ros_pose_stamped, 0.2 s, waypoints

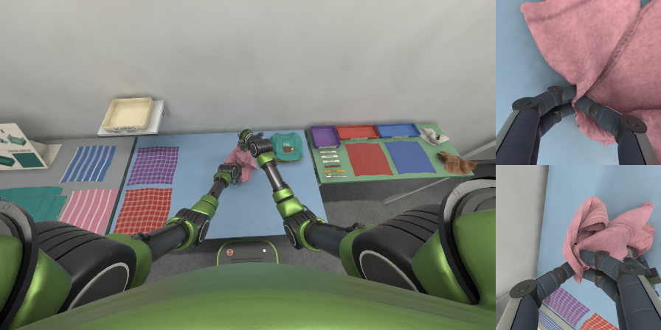R 646 4 1002, 39 23 -89, -80 -40 -45, 0, tips 0 -7 142, 12 9 145, -12 8 145. L 539 52 775, -2 1 -100, 88 -48 -3, 0, tips 0 5 141, 12 -8 144, -12 -8 144. Base. Camera 98 -3 1774, 48 -2 -88, -4 -100 0
right_pose: {position: {x: 0.6459, y: 0.0038, z: 1.0021}, orientation: {x: -0.828, y: 0.510, z: -0.108, w: 0.205}}
right_gripper: {position: 0.0000}
right_thumb: {thumb_x: 0.0000, thumb_y: -0.0071, thumb_z: 0.1421}
right_index: {index_x: 0.0115, index_y: 0.0086, index_z: 0.1448}
right_middle: {middle_x: -0.0115, middle_y: 0.0079, middle_z: 0.1447}
left_pose: {position: {x: 0.5395, y: 0.0521, z: 0.7748}, orientation: {x: -0.860, y: -0.510, z: 0.006, w: 0.011}}
left_gripper: {position: 0.0000}
left_thumb: {thumb_x: 0.0000, thumb_y: 0.0053, thumb_z: 0.1407}
left_index: {index_x: 0.0115, index_y: -0.0076, index_z: 0.1441}
left_middle: {middle_x: -0.0115, middle_y: -0.0078, middle_z: 0.1438}
base: {forward: 0.0000, left: 0.0000, turn_left: 0.000}

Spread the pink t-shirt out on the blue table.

right_pose: {position: {x: 0.6463, y: 0.0038, z: 1.0021}, orientation: {x: -0.828, y: 0.510, z: -0.108, w: 0.205}}
right_thumb: {thumb_x: 0.0000, thumb_y: 0.0066, thumb_z: 0.1352}
right_index: {index_x: 0.0115, index_y: -0.0033, index_z: 0.1395}
right_middle: {middle_x: -0.0115, middle_y: -0.0039, middle_z: 0.1396}
left_pose: {position: {x: 0.5409, y: 0.0504, z: 0.7739}, orientation: {x: -0.860, y: -0.510, z: 0.006, w: 0.011}}
left_thumb: {thumb_x: 0.0000, thumb_y: -0.0042, thumb_z: 0.1357}
left_index: {index_x: 0.0115, index_y: 0.0024, index_z: 0.1402}
left_middle: {middle_x: -0.0115, middle_y: 0.0009, middle_z: 0.1400}
base: {forward: -0.0001, left: -0.0001, turn_left: 0.000}
